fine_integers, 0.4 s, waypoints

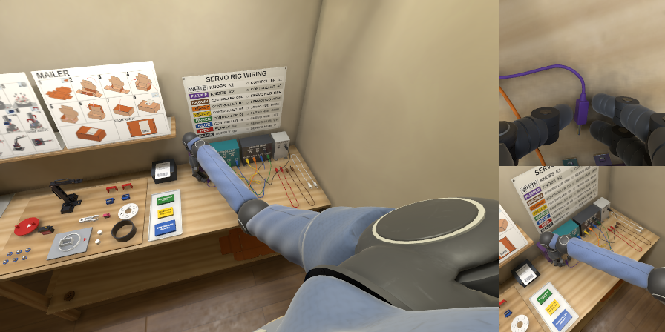R 933 -310 31, -11 -14 -98, 63 76 -17, 18, tips 0 -21 177, 15 19 178, -15 20 178. Base. Head -34 45. Camera 127 -50 944, 59 -39 -71, -55 -83 0
93337,-30957,3119,-10446,-28911,2559,1777,0,-2083,17680,1517,1926,17805,-1517,1964,17791,0,0,0,-5860,7838

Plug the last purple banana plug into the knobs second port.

93290,-30878,2399,-10474,-28896,2563,1787,0,-2155,17651,1517,1937,17800,-1517,2004,17825,-1,-1,1,-5837,7837
